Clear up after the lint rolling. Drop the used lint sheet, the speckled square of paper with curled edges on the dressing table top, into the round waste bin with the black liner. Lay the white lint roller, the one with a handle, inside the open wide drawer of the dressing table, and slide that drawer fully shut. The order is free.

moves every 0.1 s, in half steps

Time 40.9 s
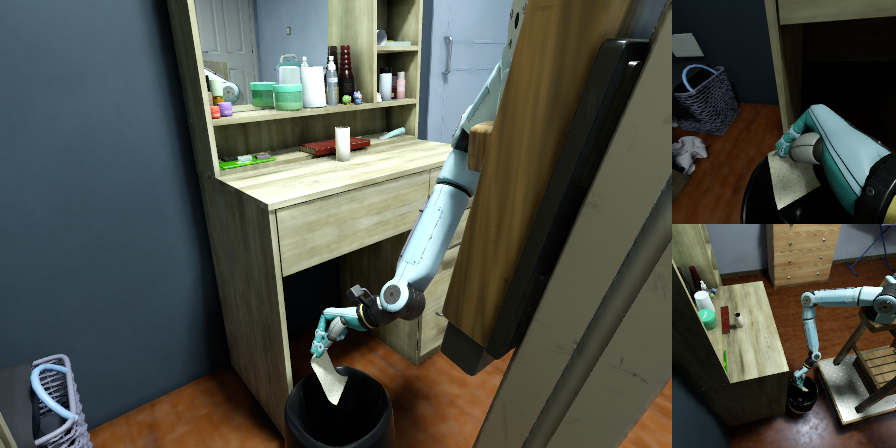C523 R483647422443575467446496584000t509542625i517549625m506545563r490543556l478541551e573534448

hold
hold
hold
hold
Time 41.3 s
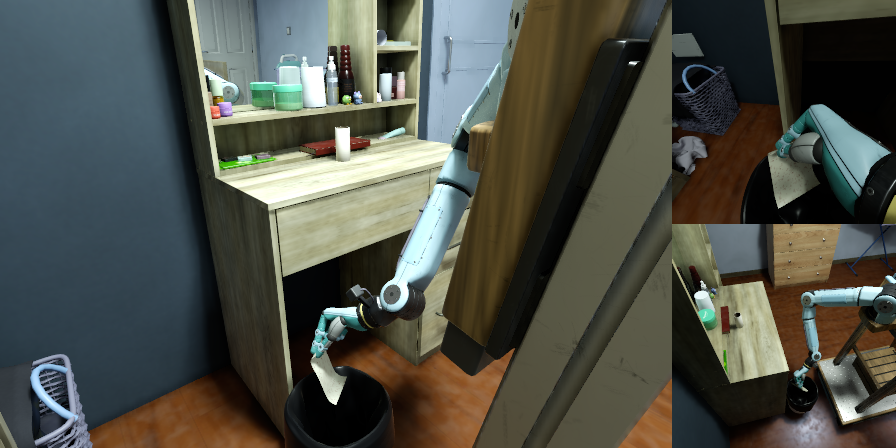C523 R483647422443575467446496584000t509542625i517549625m506545563r490543556l478541551e573534448

hold
hold
R500504500
R500514500e488510506
R500530500e479522511
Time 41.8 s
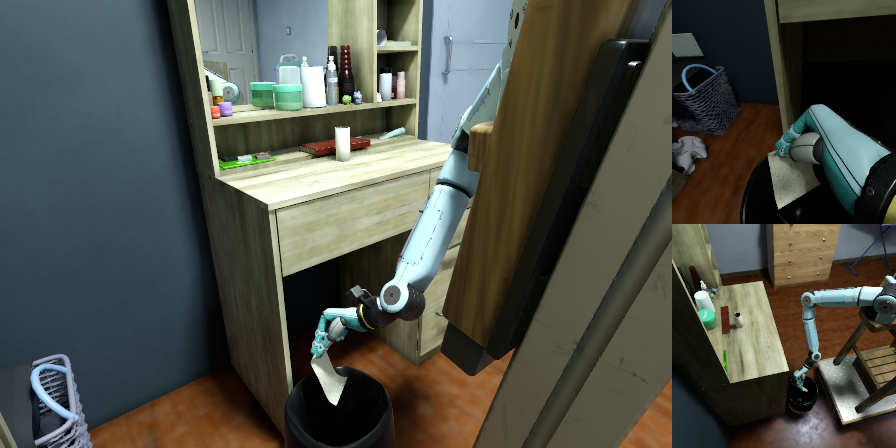C523 R483647422443575467447496584000t509542625i517549625m506545563r490543556l478541551e573534448

R500546500e471536515
R500560500e471548510
R500558500e475550508
R500552500e479548508
